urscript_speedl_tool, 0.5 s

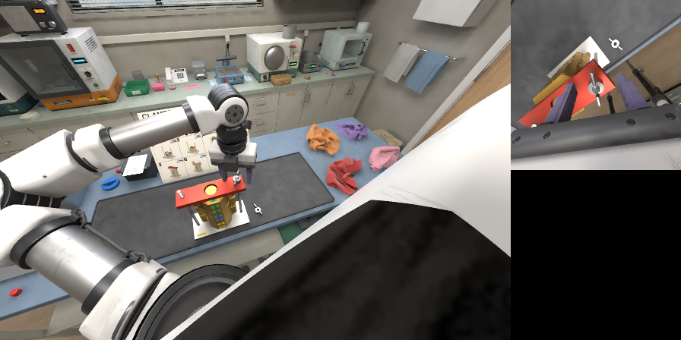R -54 389 313, 0 100 0, 99 0 -12, 61. Base. Camera 611, 0 75 66, 100 0 0

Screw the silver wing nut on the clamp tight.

speedl(in_tool([-0.052, -0.054, -0.003, 0.00, 0.00, 0.00]), a=5)
rq_move(110)
set_base([0.000, 0.000, 0.000])
